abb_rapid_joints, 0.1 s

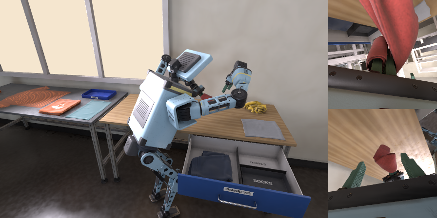R joints 127 24 -70 74 113 -103 128, 536 -82 511, -15 36 -92, -93 -38 1, 80. L joints 159 43 -140 129 -58 0 -51, 456 62 394, 30 -79 -53, 89 4 45, 4. Torso joints 394. Base. Camera -472 -1144 1031, 36 82 -44, 91 -42 -3
T_ROB_R: MoveAbsJ [127.3,23.6,-69.8,74.4,112.6,-102.7,127.6], vmax, fine, tool0;
T_ROB_R: g_MoveTo 80.2;
T_ROB_L: MoveAbsJ [159.5,42.9,-140.3,129.4,-58.3,-0.2,-50.5], vmax, fine, tool0;
T_ROB_L: g_MoveTo 4.1;
Set_torso [394.1];
Set_base [0.0,0.0,0.0];

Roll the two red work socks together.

T_ROB_L: MoveAbsJ [158.0,43.9,-137.8,128.7,-59.8,3.5,-52.3], vmax, fine, tool0;
T_ROB_L: g_MoveTo 0.4;
